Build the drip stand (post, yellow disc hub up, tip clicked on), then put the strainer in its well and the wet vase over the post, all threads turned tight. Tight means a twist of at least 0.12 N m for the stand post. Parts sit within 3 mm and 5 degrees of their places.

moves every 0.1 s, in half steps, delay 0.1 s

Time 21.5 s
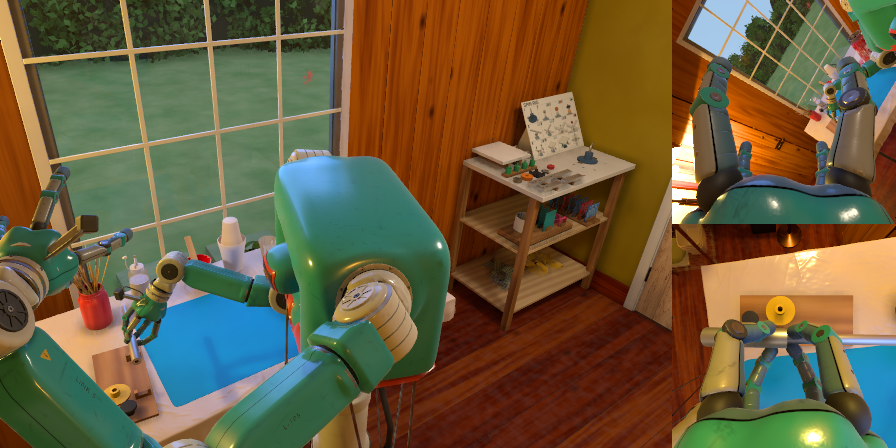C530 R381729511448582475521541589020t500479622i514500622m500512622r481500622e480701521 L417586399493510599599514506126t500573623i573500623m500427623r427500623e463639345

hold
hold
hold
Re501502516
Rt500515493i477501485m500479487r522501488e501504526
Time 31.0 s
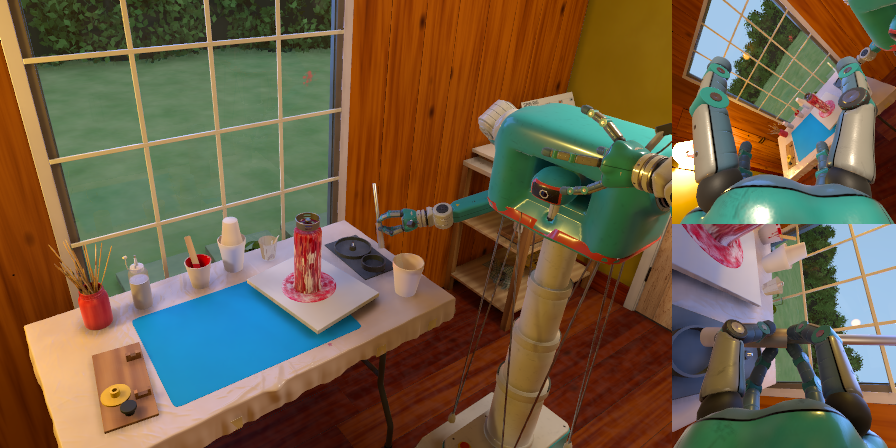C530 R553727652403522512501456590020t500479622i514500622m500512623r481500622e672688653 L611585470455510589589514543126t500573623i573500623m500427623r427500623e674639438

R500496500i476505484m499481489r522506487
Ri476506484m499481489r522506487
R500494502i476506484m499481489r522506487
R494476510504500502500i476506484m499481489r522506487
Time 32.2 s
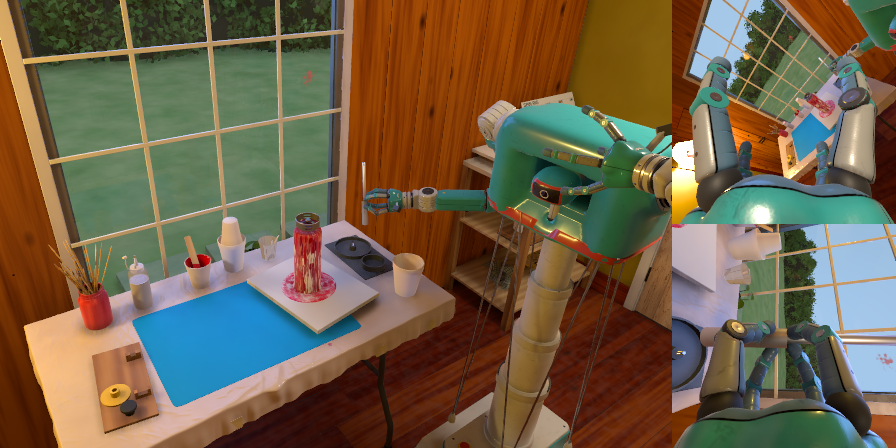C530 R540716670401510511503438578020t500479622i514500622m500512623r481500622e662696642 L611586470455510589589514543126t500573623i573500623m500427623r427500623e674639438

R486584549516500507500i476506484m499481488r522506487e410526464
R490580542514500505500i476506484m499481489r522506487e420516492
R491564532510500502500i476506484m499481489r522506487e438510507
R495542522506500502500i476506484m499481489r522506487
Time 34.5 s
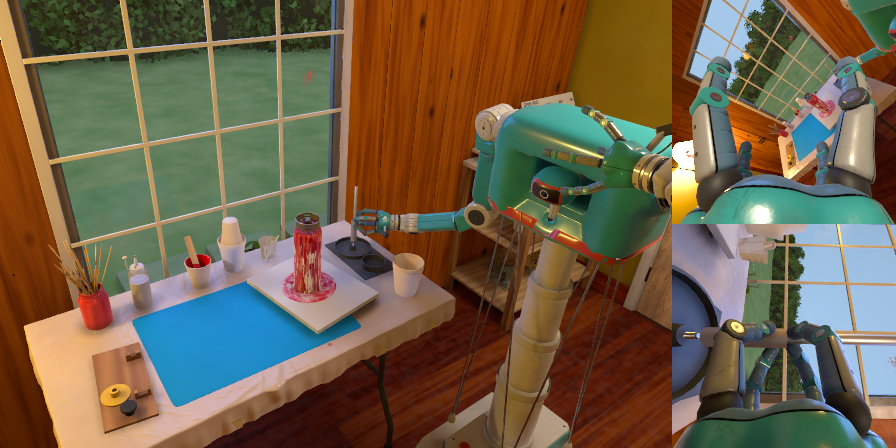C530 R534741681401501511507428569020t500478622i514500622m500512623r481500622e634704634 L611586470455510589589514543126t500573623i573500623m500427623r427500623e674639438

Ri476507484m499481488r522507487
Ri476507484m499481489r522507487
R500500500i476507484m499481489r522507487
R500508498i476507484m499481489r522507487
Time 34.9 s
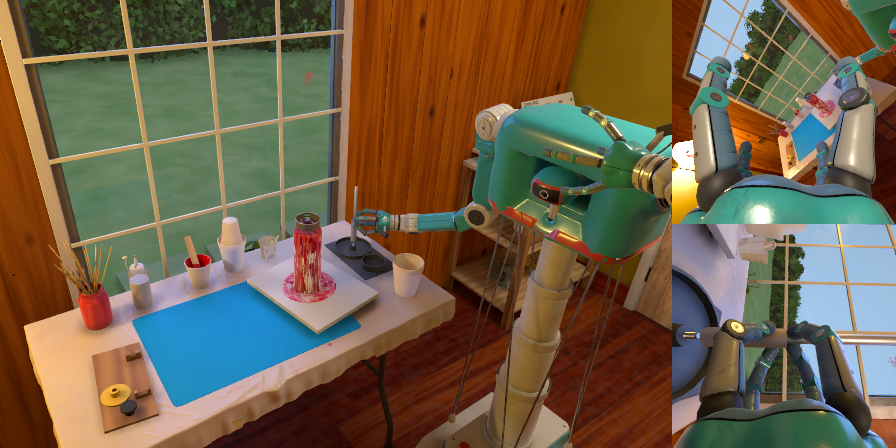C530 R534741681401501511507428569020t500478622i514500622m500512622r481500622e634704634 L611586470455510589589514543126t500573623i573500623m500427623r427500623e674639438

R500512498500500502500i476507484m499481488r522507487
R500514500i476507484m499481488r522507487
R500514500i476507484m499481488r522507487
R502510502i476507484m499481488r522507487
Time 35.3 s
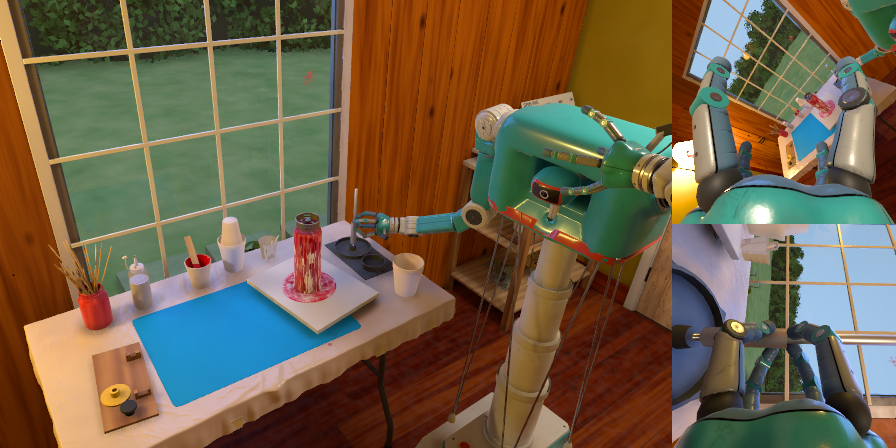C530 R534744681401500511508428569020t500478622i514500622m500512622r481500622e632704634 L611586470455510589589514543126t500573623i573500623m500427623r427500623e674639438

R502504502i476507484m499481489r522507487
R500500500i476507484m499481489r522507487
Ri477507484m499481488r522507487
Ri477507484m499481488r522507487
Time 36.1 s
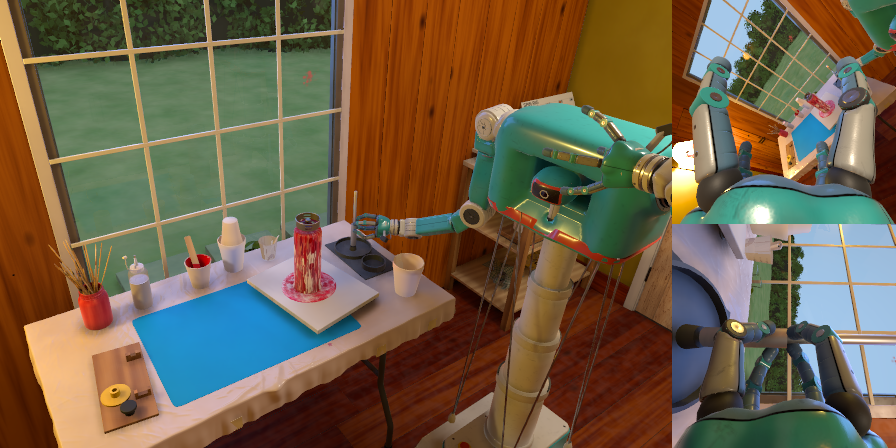C530 R534746681401500511508428569020t500478622i513500622m500512623r481500622e631704635 L611586470455510589589514543126t500573623i573500623m500427623r427500623e674639438

Ri477507485m499481489r522507488e517496523
R500498498i477507485m499481489r522507488e521496529
Ri477507485m499481489r522508488e521494531
Ri477507484m499481488r522508487e519494533
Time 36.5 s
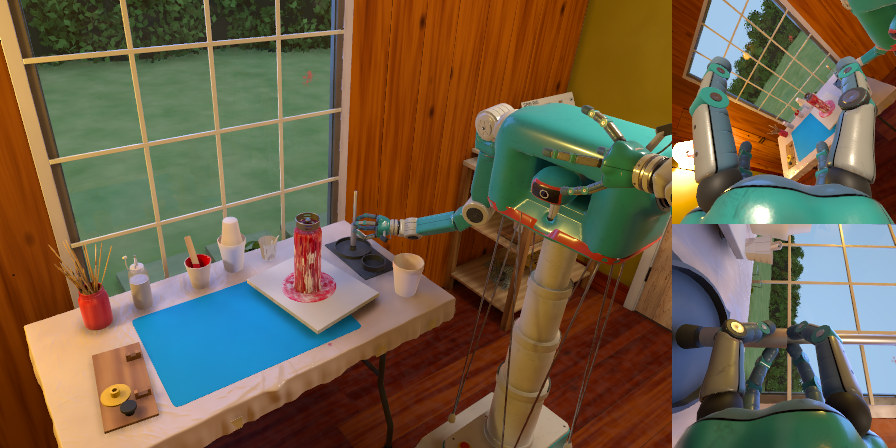C530 R534746681401500511508428569020t500478622i513500622m500512623r481500622e634703639 L611586470455510589589514543126t500573623i573500623m500427623r427500623e674639438

R500500498i477507484m499481488r522508487e515492533
Ri477507484m499481488r522508487e513492533
Ri477507485m499481489r522508488e511490531
R500500496t500511495i478503486m499483490r520504489e509490530
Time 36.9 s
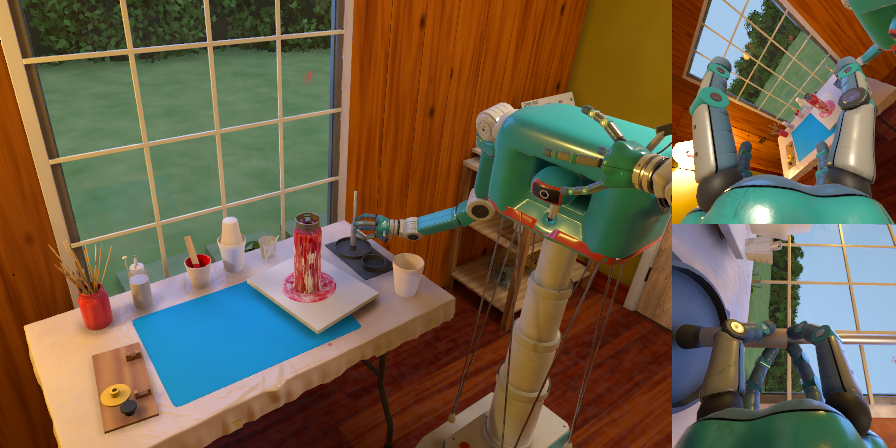C530 R534746681401500511508428569020t500478622i513500622m500512623r481500622e637702646 L611586470455510589589514543126t500573623i573500623m500427623r427500623e674639438

R502500496t500505498i490503495m499492496r509503496e507492520
Rt500499500i501500500m500501500r499500500
R514500497498500498500t500498500i502500500m500502500r498500500
R528500495t500497500i503500500m500502500r498500500
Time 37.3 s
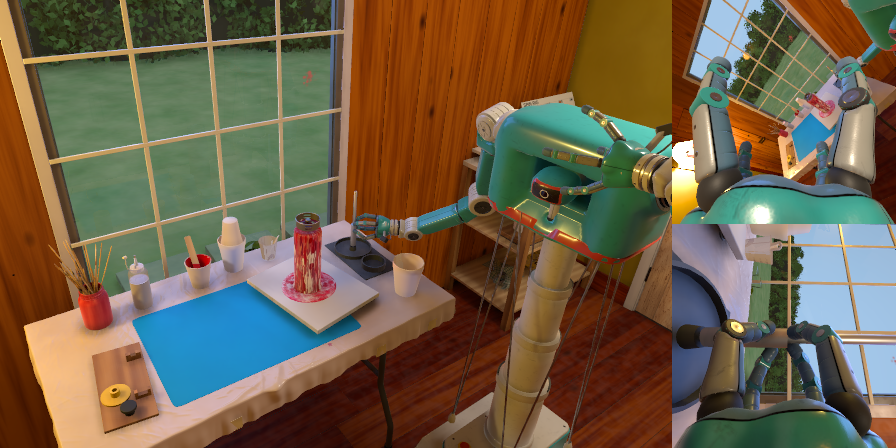C530 R534746681401500511508427568022t500478622i514500622m500514623r480500622e638700650 L611585470455510589589514543126t500573623i573500623m500427623r427500623e674639438

R546496492t500496500i504500500m500503500r497500500
R564492491t500490501i515500501m500515500r490500501
R575482483494500490500t500486501i519500501m500521500r486500501
R575466471487500475500t500490501i517500501
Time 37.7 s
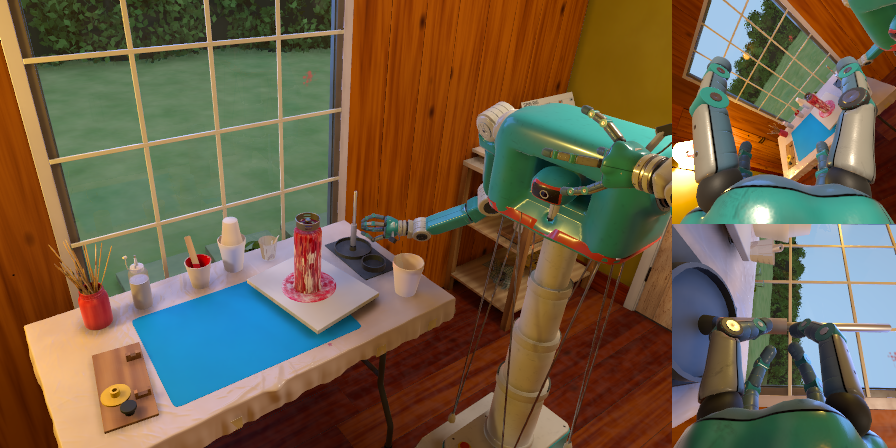C530 R544746680401501512507428569032t500473623i519500622m500518623r476500622e648699649 L611586470455510589589514543126t500573623i573500623m500427623r427500623e674639438

R574450461482500465500t500496500i511500500m500512500r492500500
R570440457480502461500r496500500
R556426462478506457500
R537412470476506451500
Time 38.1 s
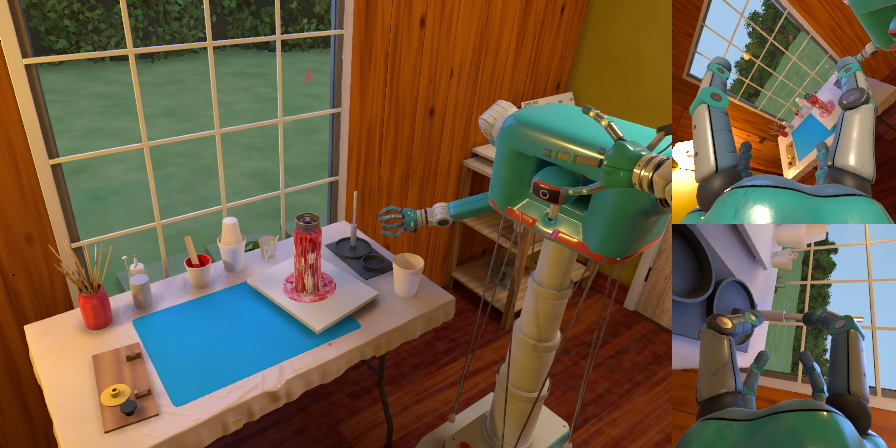C530 R560737672404526511491437577059t500464623i535500623m500536623r465500623e673688651 L611586470455510589589514543126t500573623i573500623m500427623r427500623e674639438

R513404479476506451500t500499500r499500500
R488402491478508453500
R470402499482510455500
R464402502484510455500
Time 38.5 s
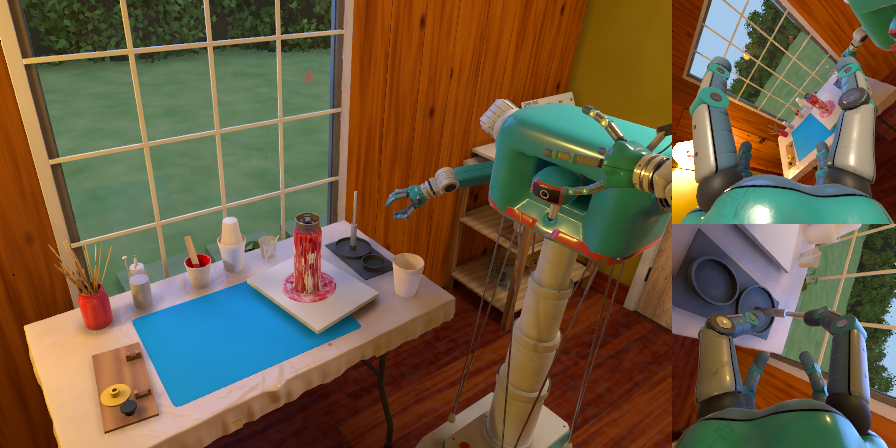C530 R564718668421560509477457587060t500463623i536500623m500536623r464500623e677671673 L611585470455510589589514543126t500573623i573500623m500427623r427500623e674639438

R460406508484510453500
R455412512484512451500
R441440523486516445500
R424474535487518441500e326450542
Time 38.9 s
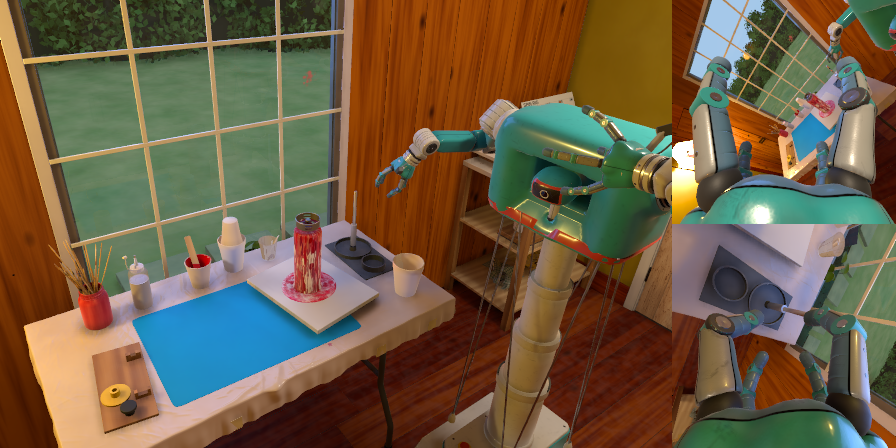C530 R555698669447585506474477594060t500463623i536500623m500536623r463500623e650662695 L611586470455510589589514543126t500573623i573500623m500427623r427500623e674639438

R416506542486518445500e343446521
R420532544490518452500e364460498
R434538541494514462500e391478483
R451532532495510472500
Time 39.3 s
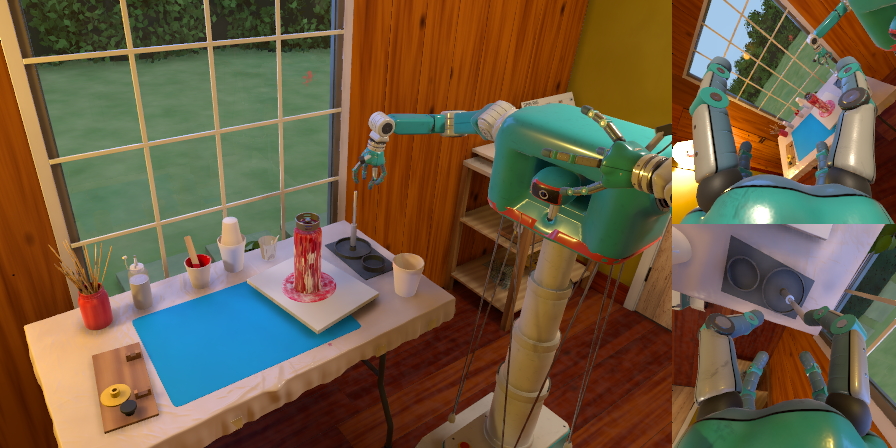C530 R538698677486599501482496598060t500463623i536500623m500536623r463500623e615652700 L611586470455510589589514543126t500573623i573500623m500427623r427500623e674639438

R471518521499506484500
hold
R502500502
R504498502500500500500
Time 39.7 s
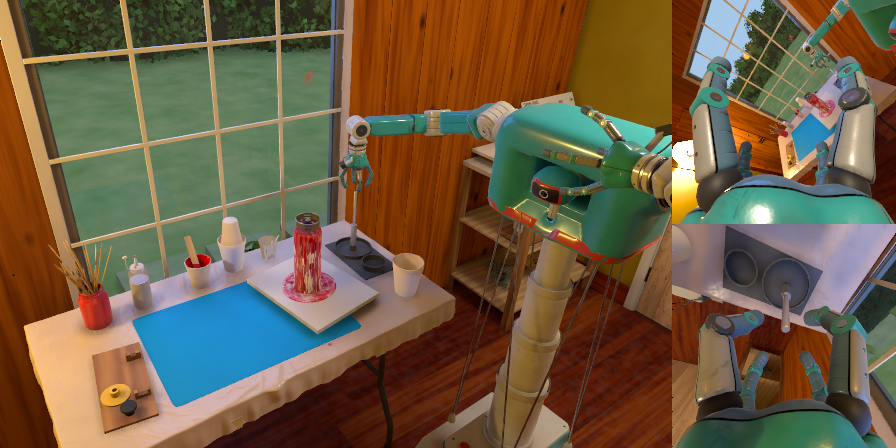C530 R531703682500600500486500599060t500463623i536500623m500536623r463500623e603650697 L611586470455510589589514543126t500573623i573500623m500427623r427500623e674639438

hold
hold
R500498500
hold
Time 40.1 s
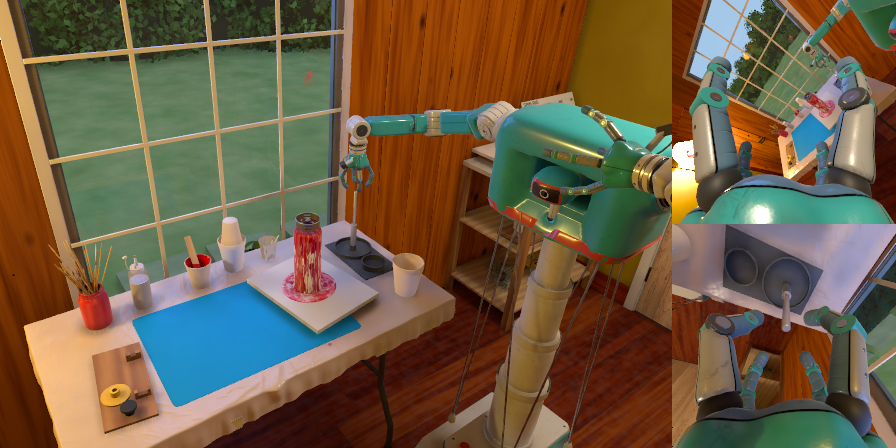C530 R532703682500600500486500599060t500463623i536500623m500536623r463500623e603650697 L611586470455510589589514543126t500573623i573500623m500427623r427500623e674639438

Rt500502500i499500500m500498500r502500500
R500518502t500510500i490500500m500490500r510500500
R498544502t500512500i488500500m500488500r512500500
R498556502t500512500i488500500m500488500r512500500
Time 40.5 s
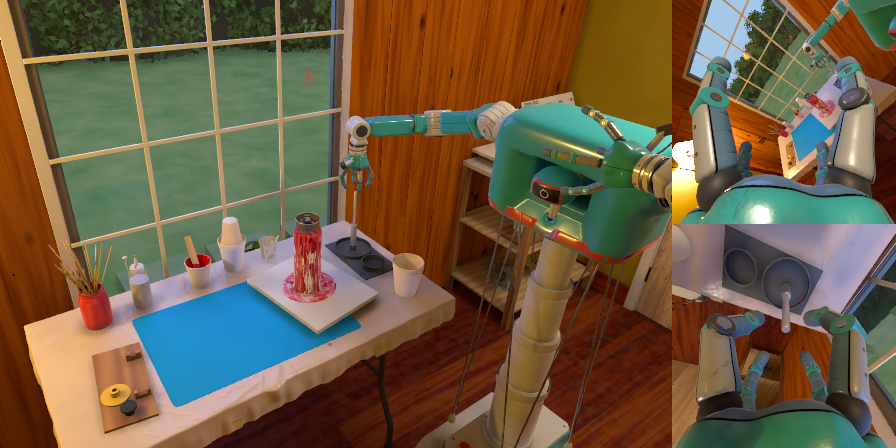C530 R532705682500600500487500599055t500466623i535500623m500534623r465500623e603651696 L611586470455510589589514543126t500573623i573500623m500427623r427500623e674639438

R500556500t500511500i488500500m500488500r512500500
R502536500t500504498i495500498m500494498r506500498
R502512500t500501500i499500500m500499500r501500500
R502500500t500502499i498500499m500497499r503500499
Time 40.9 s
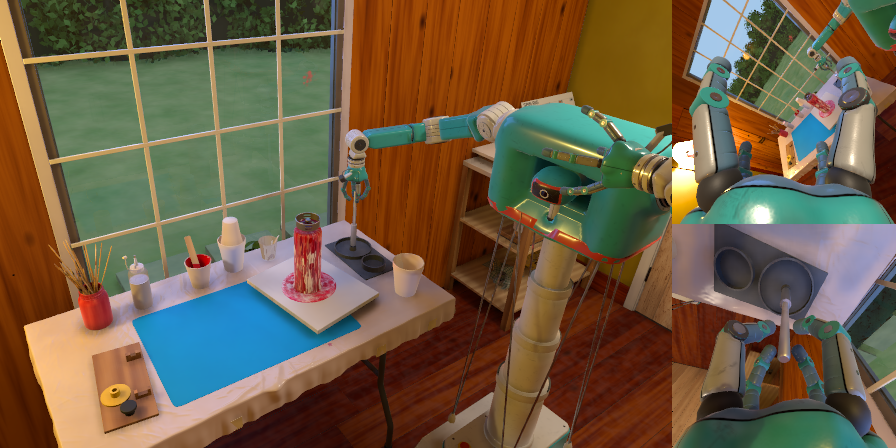C530 R531716682501600500487500599028t500479623i521500623m500521623r479500623e603656694 L611586470455510589589514543126t500573623i573500623m500427623r427500623e674639438

Rt500508498i489500496m500489496r511500496
Rt500500501i500500501m500500501r500500501
Rt500501500i498500500m500498500r502500500
Rt500497501i504500502m500504502r496500502
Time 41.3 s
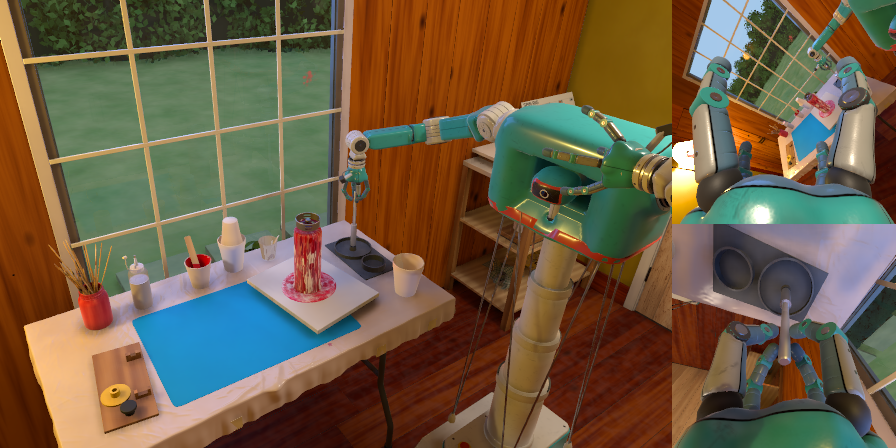C530 R531717682500600500486500599018t500483622i516500621m500515621r485500621e603656694 L611586470455510589589514543126t500573623i573500623m500427623r427500623e674639438

Rt500504501i498500501m500497501r503500501
Rt500503501
Rt500504501i497500501
Rt500505500i496500500m500495500r505500500
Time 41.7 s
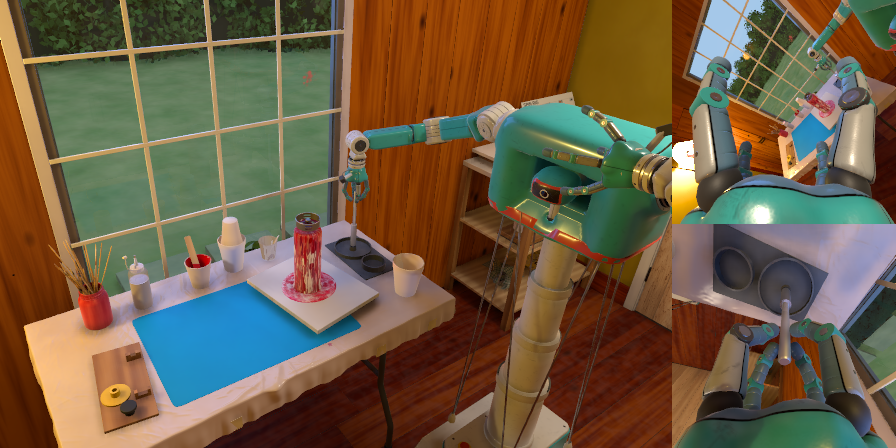C530 R531717682500600500486500599018t500484623i517500623m500516623r484500623e603656694 L611586470455510589589514543126t500573623i573500623m500427623r427500623e674639438

Rt500506500i495500500m500495500r505500500
Rt500506500i495500500m500495500r505500500
Rt500506500i495500500m500494500r505500500
Rt500500499i495500500m500499500r506500500
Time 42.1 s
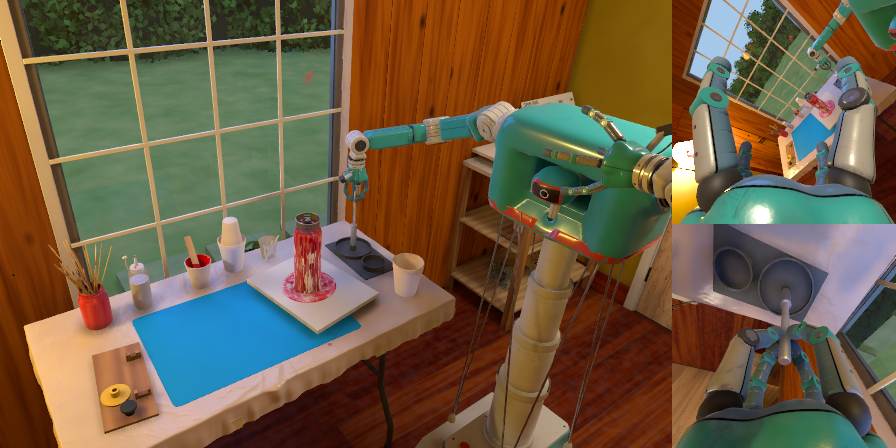C530 R531717682500600500486500599009t500489624i513500624m500512624r489500623e603656694 L611586470455510589589514543126t500573623i573500623m500427623r427500623e674639438

Rt500503498i497500499m500497498r502500499
Rt500508495i490500494m500489493r509500494
Rt500514493i483500489m500482489r516500489
R500498500500502500500t500516491i480500487m500479487r520500487
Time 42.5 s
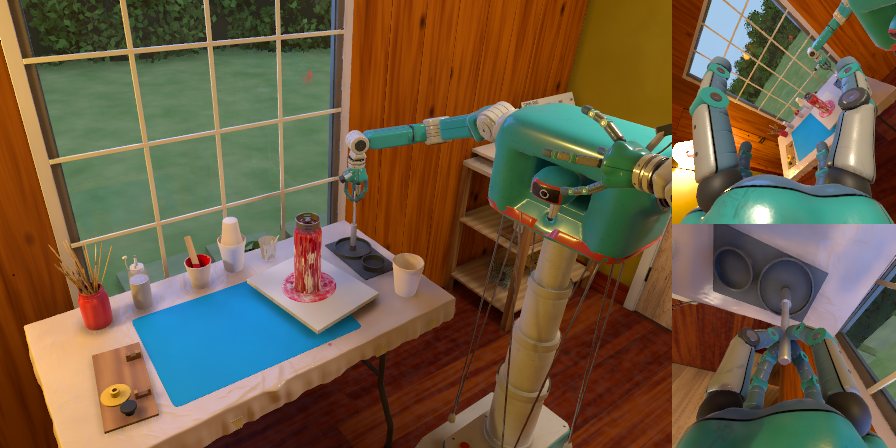C530 R531717682500600500486500599007t500490623i512500623m500511623r490500623e603656694 L611586470455510589589514543126t500573623i573500623m500427623r427500623e674639438

R500496502500534500500r519500488
R500496502502576500500
R500496502502600500500
R500496500502604500500
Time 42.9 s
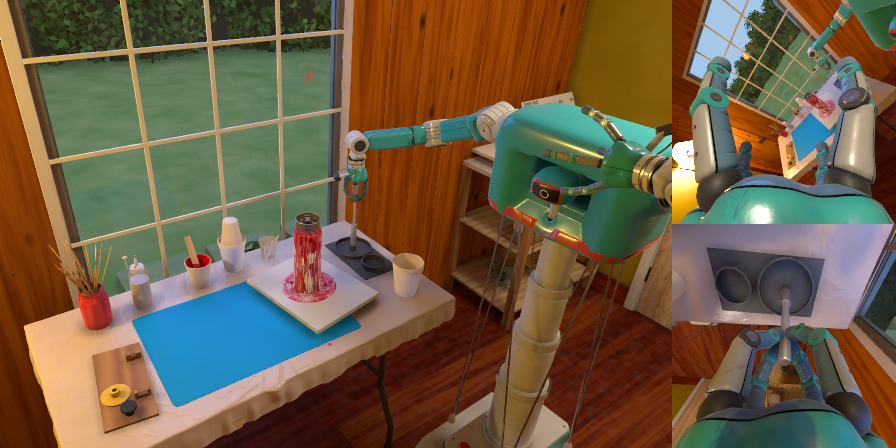C530 R531717682501600500524500597006t500491623i511500623m500510623r491500623e603658693 L611586470455510589589514543126t500573623i573500623m500427623r427500623e674639438

R500496500502606500500
R500496502502606500500e503522488
R500496502502574500500
R502496502502530500500
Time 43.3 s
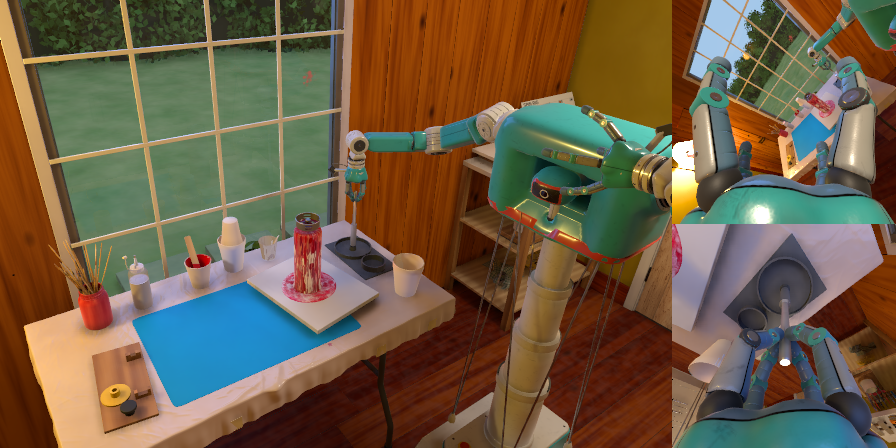C530 R531717682500600499585500552006t500491623i511500623m500510623r491500623e604664690 L611586470455510589589514543126t500573623i573500623m500427623r427500623e674639438

R502496500
hold
R502496500500500500500t500513493i482500490m500481490r517500490
Rt500506497i492500496m500491496r508500496
Rt500499500i501500500m500501500r499500500
Rt500498500i502500500m500502500r498500500
Rt500497499i503500499m500503499r497500499
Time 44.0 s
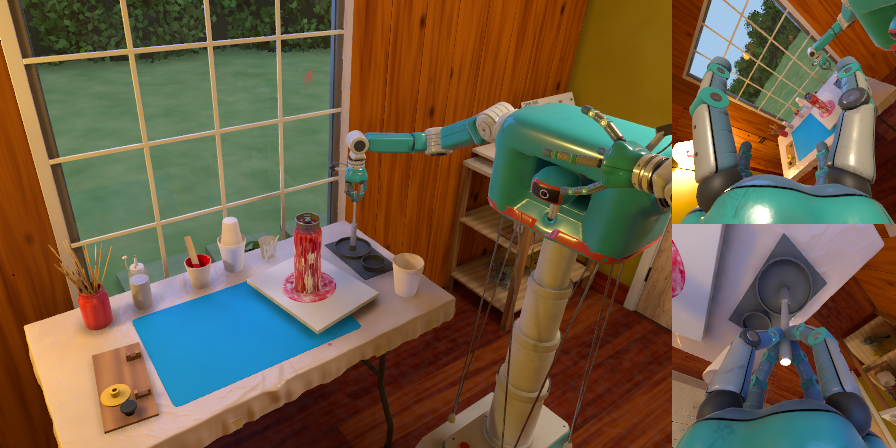C530 R531717682500600500589500546008t500490624i512500623m500511624r490500623e604665690 L611586470455510589589514543126t500573623i573500623m500427623r427500623e674639438

Rt500497499i503500499m500503499r496500499
Rt500494500i506500500m500506500r494500500
Ri504500500m500504500
Rm500503500r496500501
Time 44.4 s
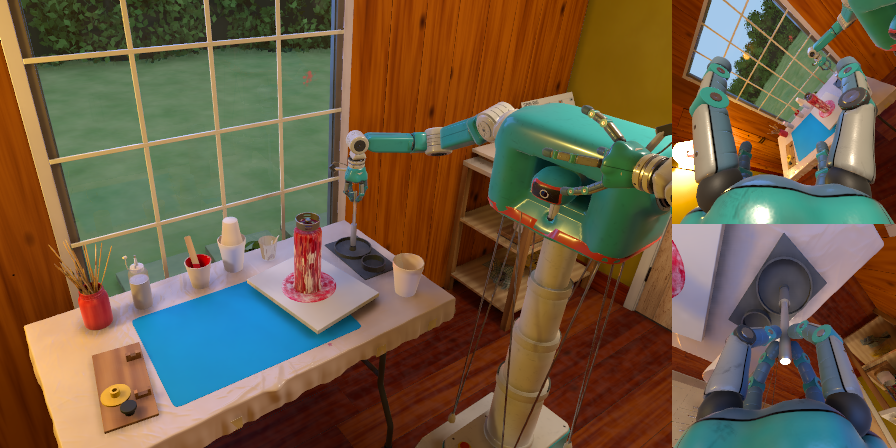C530 R531717682500600500589500546015t500486623i516500623m500515623r487500622e604665690 L611586470455510589589514543126t500573623i573500623m500427623r427500623e674639438

hold
hold
R500498502500468500500
R500498502498422500500
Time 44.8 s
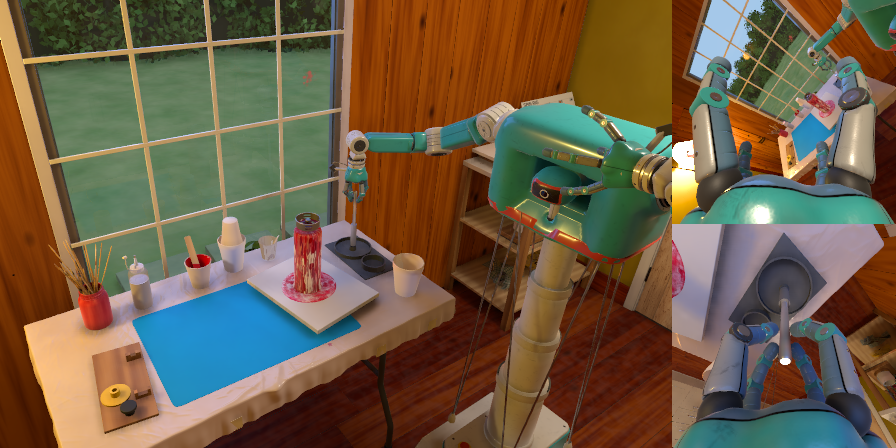C530 R531717682500600500587500549022t500482624i518500623m500517623r483500623e604665690 L611586470455510589589514543126t500573623i573500623m500427623r427500623e674639438

R502498500498398500500
R502498500498394500500
R502498500498392500500
R502498500498392500500
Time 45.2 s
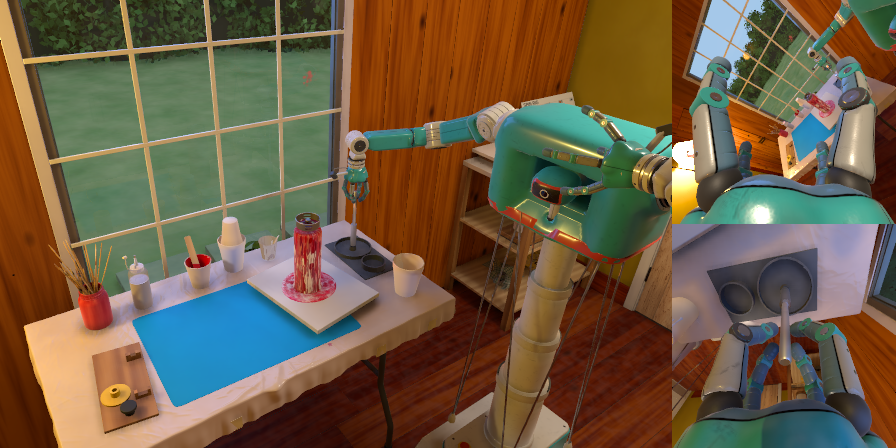C530 R531717682501600500529500596022t500482624i518500623m500518623r483500623e603660692 L611586470455510589589514543126t500573623i573500623m500427623r427500623e674639438

R502498500496394500500
R502498502496394502500
R502498502498392502500
R502498500498392500500
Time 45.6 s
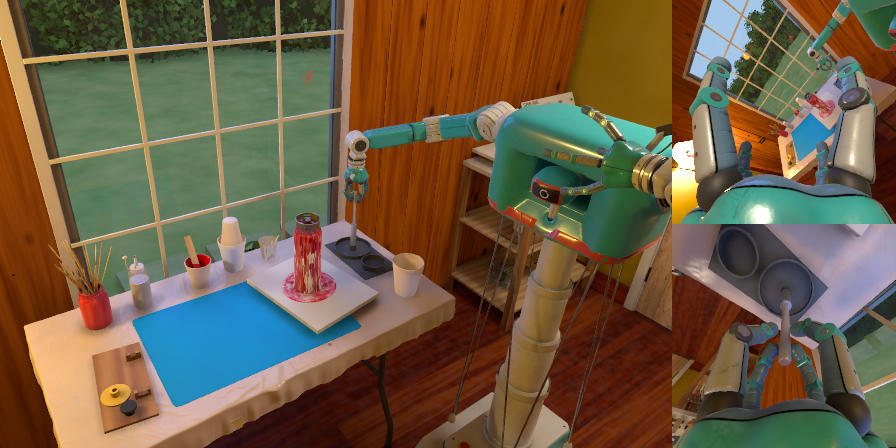C530 R531717682500600500450500587022t500482624i518500623m500518623r483500623e603655695 L611586470455510589589514543126t500573623i573500623m500427623r427500623e674639438

R500498500498392500500
R500498500498392500500
R502496502498392500500
R502498502498392500500
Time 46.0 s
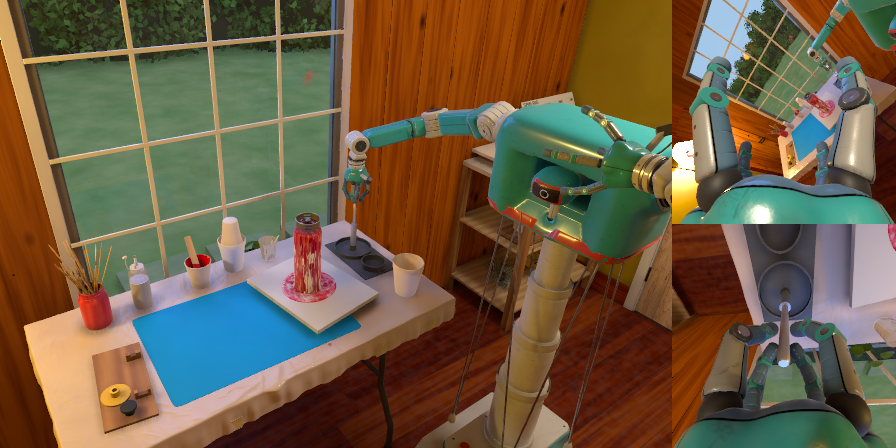C530 R531717682500600500402500522022t500482624i518500623m500518623r483500623e602650696 L611586470455510589589514543126t500573623i573500623m500427623r427500623e674639438

R502498500496392500500
R502498500496394500500
R500496500498394502500
R500498502498392500500
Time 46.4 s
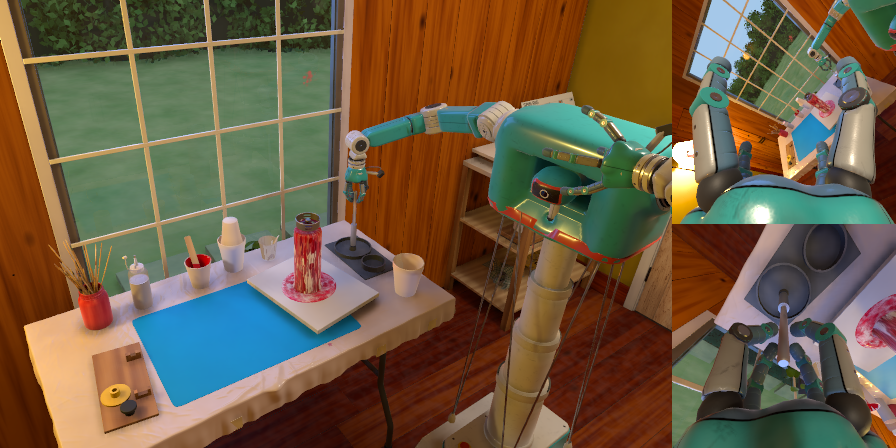C530 R531717682500600500417500444022t500482624i518500623m500518623r483500623e601647697 L611586470455510589589514543126t500573623i573500623m500427623r427500623e674639438

R502498500498392500500
R500498500498392502500
R502498502498392500500
R502498502498392500500
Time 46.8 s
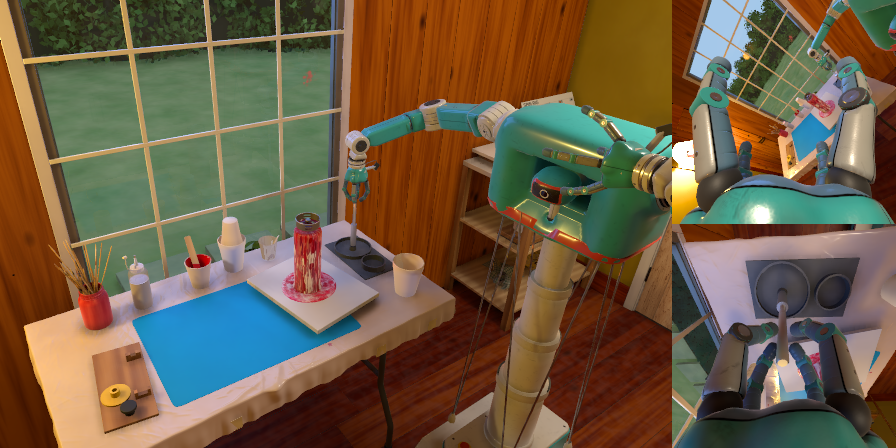C530 R531717682500600500485500401022t500482624i518500623m500518623r483500623e600643697 L611586470455510589589514543126t500573623i573500623m500427623r427500623e674639438

R502498500498392500500
R502498500498394500500
R500496500496392502500
R500496500496392502500
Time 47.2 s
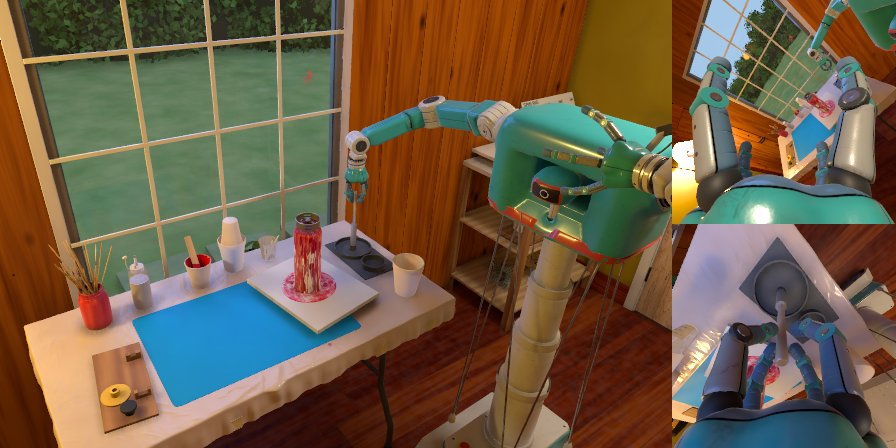C530 R531717682500600500562500422022t500482624i518500623m500518623r483500623e599641697 L611586470455510589589514543126t500573623i573500623m500427623r427500623e674639438

R502498502498392500500
R502498500498394500500
R500498500498426500500
R502498502500468500500
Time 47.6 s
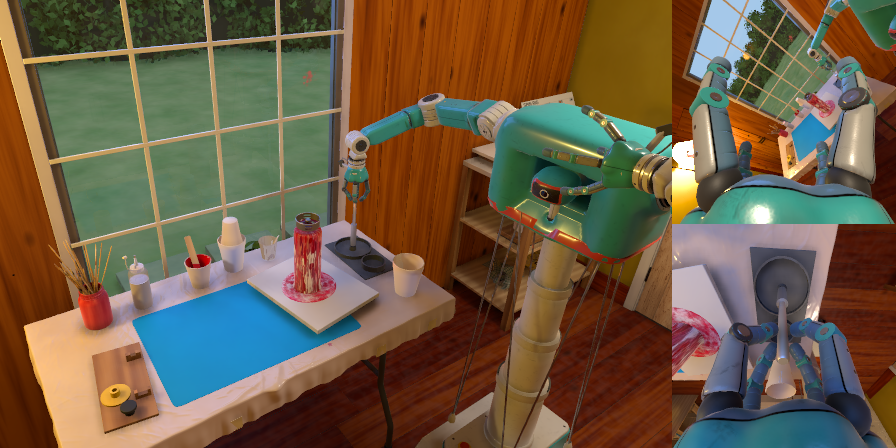C530 R531717682500600500599500489022t500482624i518500623m500518623r483500623e598639698 L611586470455510589589514543126t500573623i573500623m500427623r427500623e674639438

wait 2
R500498500t500503499i499500500m500499500r502500500
Rt500506499i496500500m500495500r505500500
Rt500506500
Ri496500500m500495500r505500500
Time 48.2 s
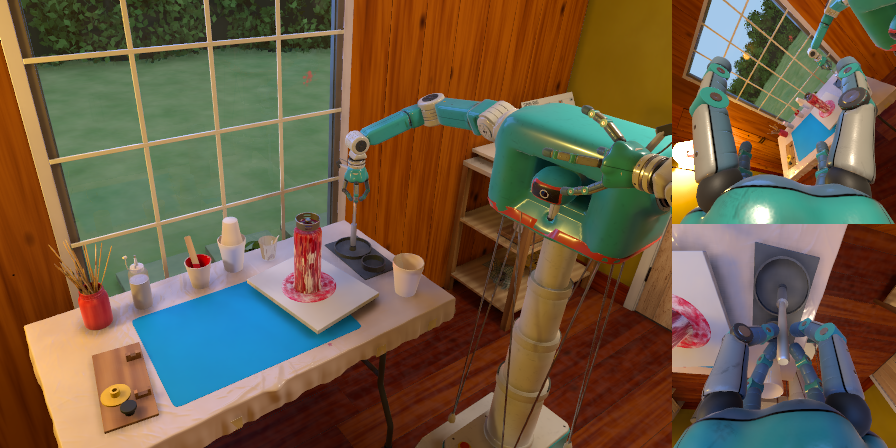C530 R531717682500600500600500496018t500485623i517500623m500517623r484500623e598639697 L611586470455510589589514543126t500573623i573500623m500427623r427500623e674639438

Rt500499500i496500500m500495500r505500500
Ri496500500m500495500r505500500
Ri496500500m500495500r506500499
Ri495500500m500495500r501500499
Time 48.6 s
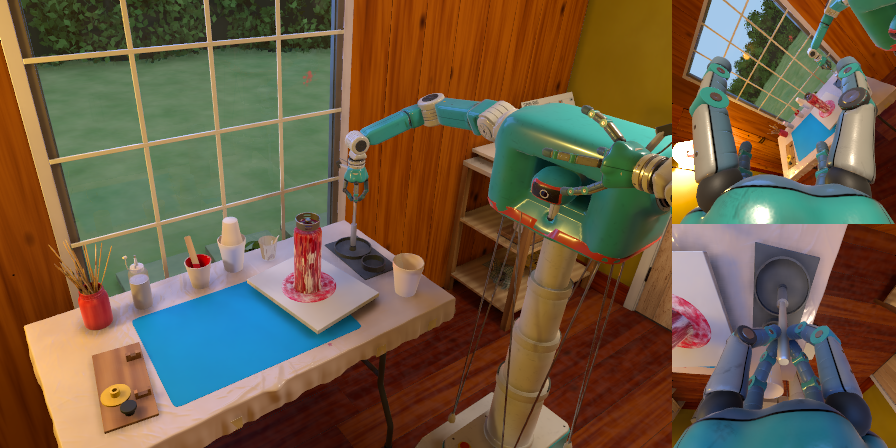C530 R531717682500600500600500496011t500486623i513500623m500511623r489500624e598639697 L611586470455510589589514543126t500573623i573500623m500427623r427500623e674639438

Rt500501499i499500499m500498499r503500498
Rt500506497i491500495m500491494r511500494
Rt500510495i486500491m500486491r517500491
hold
R500496500500502500500i487500493
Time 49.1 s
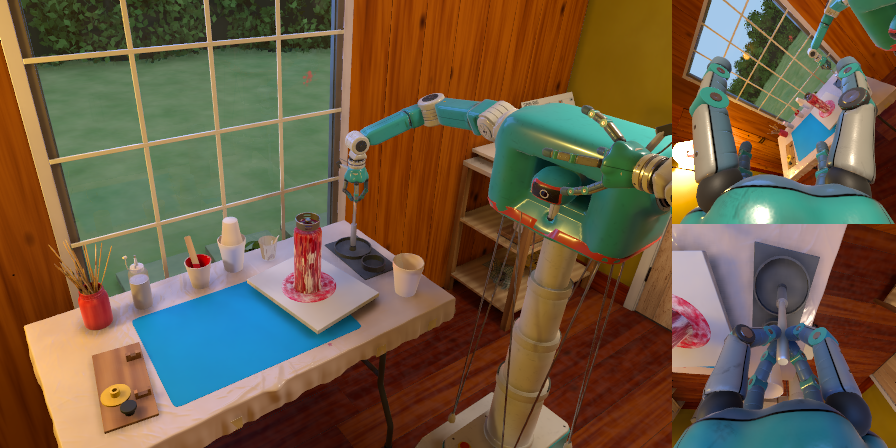C530 R531717682501600500600499496008t500487622i511500623m500508623r491500623e598639697 L611586470455510589589514543126t500573623i573500623m500427623r427500623e674639438

R500496500500534500500m500488493
R500496502502576500500e498498500
R500496502502600500500
R502496502502608500500t500509496
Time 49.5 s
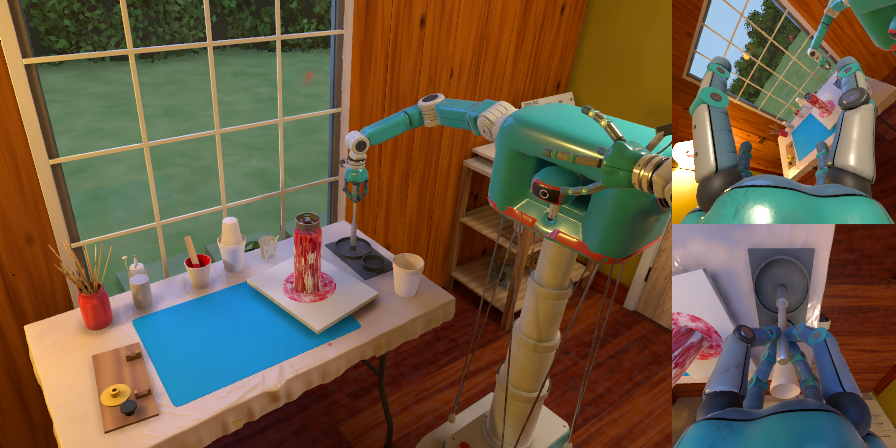C530 R531717682501600500595499468007t500487622i511500622m500508622r491500623e598639697 L611586470455510589589514543126t500573623i573500623m500427623r427500623e674639438

R502496502504608500500
R502496502504608500500
R502496500502608500500
R502496500502608500500
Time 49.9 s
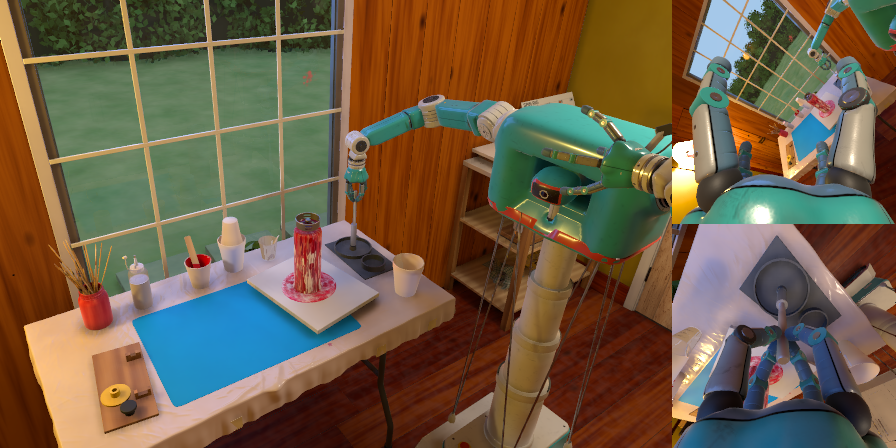C530 R531717682500600500542500409007t500487623i511500623m500508622r491500623e599641698 L611586470455510589589514543126t500573623i573500623m500427623r427500623e674639438

R502496500502608498500i488500493
R502496500502608498500
R502496498502608500500
R502496498502608500500t500510495i486500493m500487493r517500490
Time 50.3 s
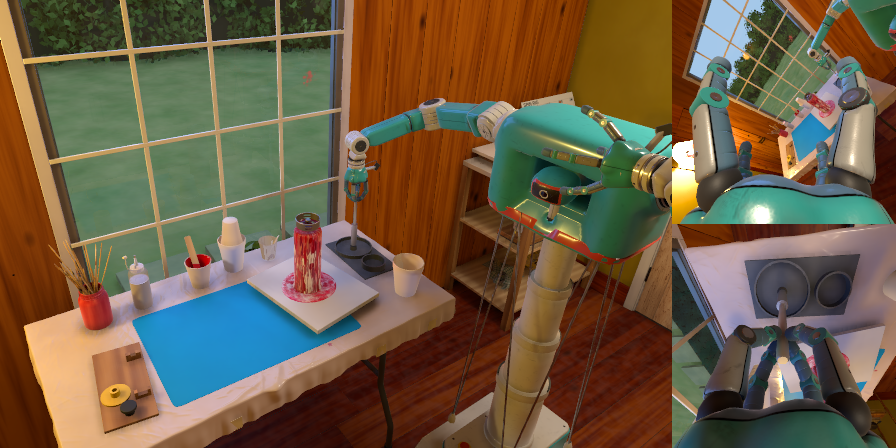C530 R531717682500600500462500408007t500487623i511500623m500508622r491500623e600643697 L611586470455510589589514543126t500573623i573500623m500427623r427500623e674639438

R502496498502608500500t500512493i485500491m501485491r519500488
R502496498502608500500t500513493i483500490m501484490r521500487
R502496498502608500500t500513492i483500489r521500486
R500496498502608500500
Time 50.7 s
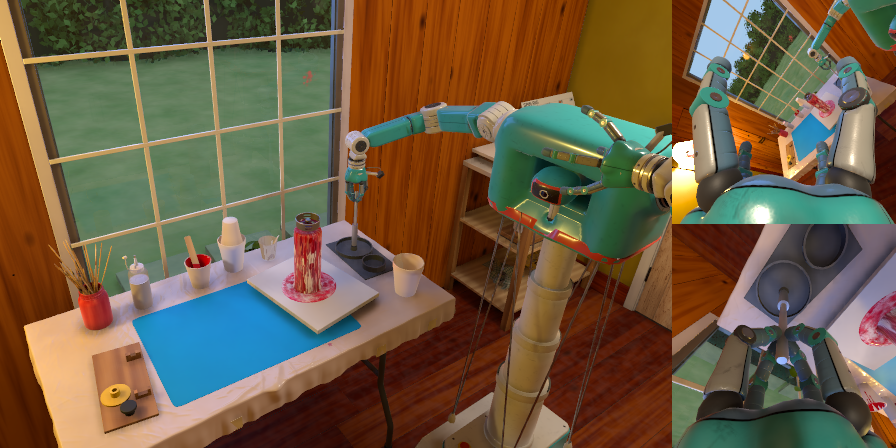C530 R531717682500600500406500465007t500487623i510500623m500507622r491500623e601646697 L611586470455510589589514543126t500573623i573500623m500427623r427500623e674639438

R500496498502608500500
R500496498502608500500
R500496498502608500500
R500496498502608500500t500512493i484500491m501485491r520500487
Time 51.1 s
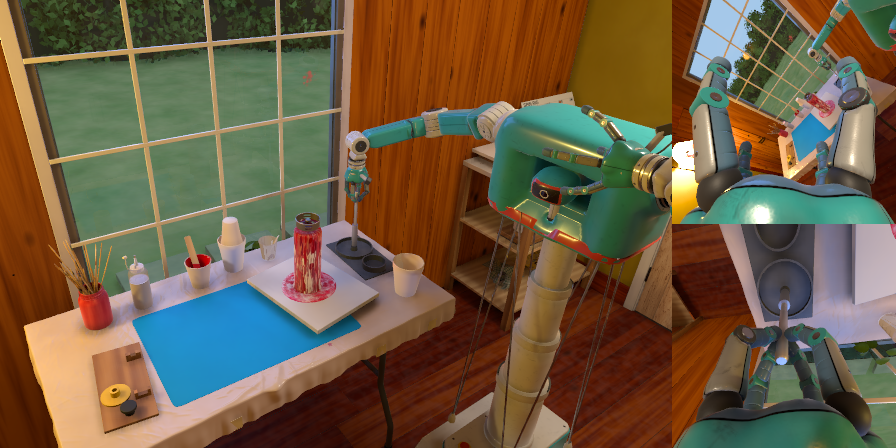C530 R531717682500600500411500545006t500487622i510500622m500507622r491500623e602651696 L611586470455510589589514543126t500573623i573500623m500427623r427500623e674639438

R498494498502608500500m501485491
R498494498502608500500t500513493i483500490m501484490r521500486
R498496498502608502500m501484490e504518494
R500496500502608500500t500510494i487500492m501488493r517500489
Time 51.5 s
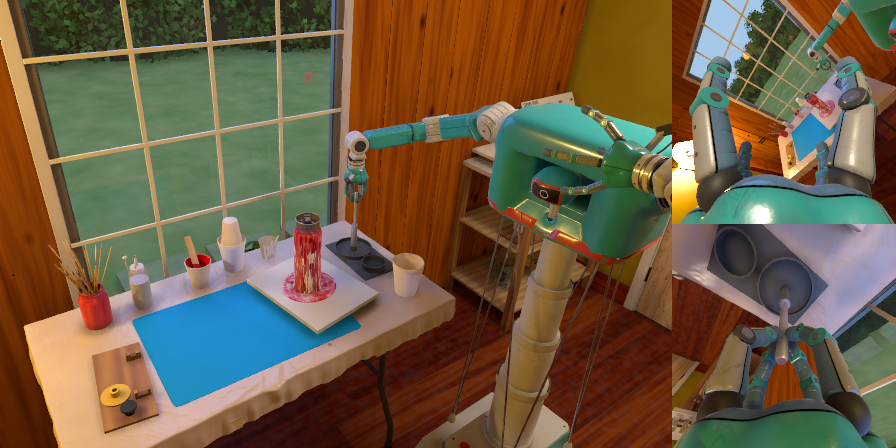C530 R531717682501600500473500596007t500487622i510500623m500507622r491500623e603656694 L611586470455510589589514543126t500573623i573500623m500427623r427500623e674639438

R500494500502608500500t500509495i489500494m501490494r516500491
R500494500502606500500m501490494
R498494500502606500500m501490494
R500494500502606500500m501490494r516500490
